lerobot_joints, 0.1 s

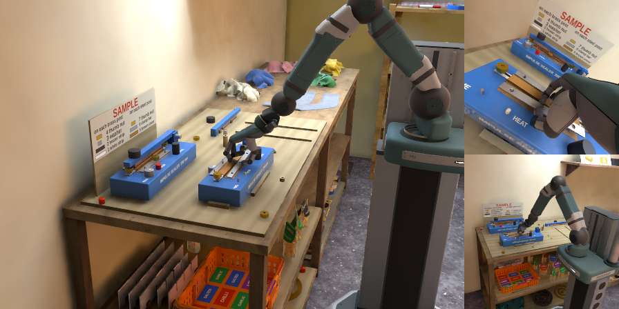R joints 76 32 117 -10 20, 221 -532 78, 22 -3 -98, -2 -100 3, 4, tips 19 32 107, 20 58 108, 6 45 62. Torso joints 642. Base. Camera 1626 -99 701, -88 -29 -37, -31 95 1
{"j1.pos": 75.8, "j2.pos": 32.5, "j3.pos": 117.2, "j4.pos": -9.9, "j5.pos": 19.6, "grip.pos": 5, "thumb_x.pos": 19.1, "thumb_y.pos": 32.4, "thumb_z.pos": 107.0, "index_x.pos": 19.6, "index_y.pos": 58.5, "index_z.pos": 108.4, "middle_x.pos": 6.5, "middle_y.pos": 45.3, "middle_z.pos": 62.4, "t1.pos": 642.1, "forward.pos": 0.0, "left.pos": 0.0, "turn_left.pos": 0.0}

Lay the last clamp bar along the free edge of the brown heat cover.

{"j1.pos": 75.8, "j2.pos": 32.4, "j3.pos": 117.2, "j4.pos": -9.9, "j5.pos": 19.6, "grip.pos": 0, "thumb_x.pos": 20.1, "thumb_y.pos": 40.0, "thumb_z.pos": 103.5, "index_x.pos": 20.1, "index_y.pos": 51.1, "index_z.pos": 104.0, "middle_x.pos": 6.4, "middle_y.pos": 45.3, "middle_z.pos": 62.3, "t1.pos": 642.1, "forward.pos": 0.0, "left.pos": 0.0, "turn_left.pos": 0.0}
